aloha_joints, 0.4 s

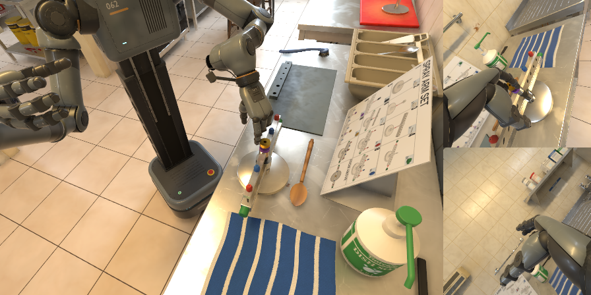R joints 15 23 32 107 -88 58 -143, 547 -280 1349, 30 95 11, 93 -32 18, 96, tips 17 -13 122, 29 106 123, 6 107 125, -18 107 121. L joints 42 42 -48 111 33 -81 55, 589 80 1021, -6 0 -100, -99 15 6, 48, tips 17 -1 123, 27 -87 126, 6 -44 75, -13 -40 66. Torso joints 746. Base. Camera 955 -247 1529, -56 33 -76, 59 80 -9
[0.729, 0.730, -0.845, 1.943, 0.570, -1.413, 0.959, 0.50, 0.017, -0.001, 0.123, 0.027, -0.087, 0.126, 0.006, -0.044, 0.075, -0.013, -0.040, 0.066, 0.261, 0.397, 0.551, 1.872, -1.533, 1.015, -2.499, 1.00, 0.017, -0.013, 0.122, 0.029, 0.106, 0.123, 0.006, 0.107, 0.125, -0.018, 0.107, 0.121, 0.746, 0.000, 0.000, 0.000]

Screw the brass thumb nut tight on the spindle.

[0.690, 0.789, -0.804, 1.961, 0.600, -1.389, 0.922, 0.51, 0.017, -0.001, 0.123, 0.027, -0.091, 0.125, 0.006, -0.044, 0.074, -0.013, -0.040, 0.066, 0.263, 0.397, 0.550, 1.866, -1.532, 1.016, -2.502, 1.00, 0.017, -0.013, 0.122, 0.029, 0.106, 0.124, 0.006, 0.107, 0.125, -0.018, 0.107, 0.121, 0.746, 0.000, 0.000, 0.001]
